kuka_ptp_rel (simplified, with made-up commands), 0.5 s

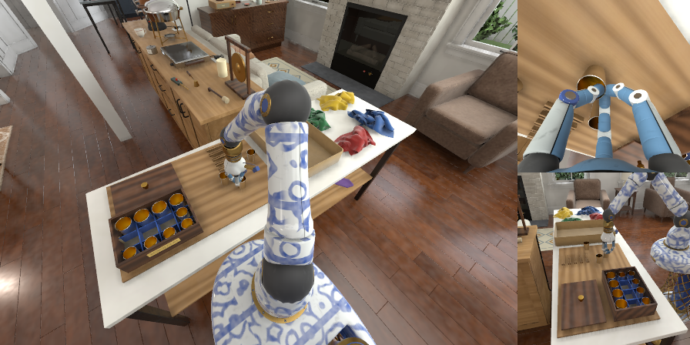R joints 36 38 29 109 -28 40 -87, 493 -104 63, 0 0 -100, -11 99 0, 0, tips 0 -7 147, 7 5 146, -6 5 145. Torso joints 536. Base. Camera 4 109 756, 53 -35 -77, -55 -83 0

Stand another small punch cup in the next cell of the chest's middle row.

PTP_REL {A1 0.89, A2 -4.99, A3 2.97, A4 0.11, A5 3.32, A6 4.63, A7 -0.90}
GRIP(12.2)
SET_thumb({thumb_x 0.0, thumb_y 2.9, thumb_z -2.3})
SET_index({index_x -2.4, index_y -3.0, index_z -2.0})
SET_middle({middle_x 1.9, middle_y -2.1, middle_z -1.3})
